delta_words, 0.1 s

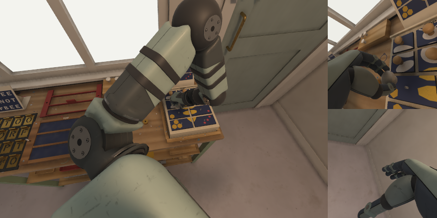R 518 357 -71, 0 100 0, 73 0 69, 81, tips 13 -10 103, 18 89 104, 3 90 105, -11 90 102. L 68 573 374, -1 100 0, 77 1 -64, 23, tips 12 -22 104, 20 -57 105, 5 -57 105, -8 -36 48. Base. Head 47 58. Camera 715, 0 85 52, 100 0 0

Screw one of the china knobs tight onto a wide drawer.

R right 0 tipaway 0 L right 12 down 13 near 10 ccw 3 close 15t500493499i499504499m500504498r500500500 B500500500 E500500
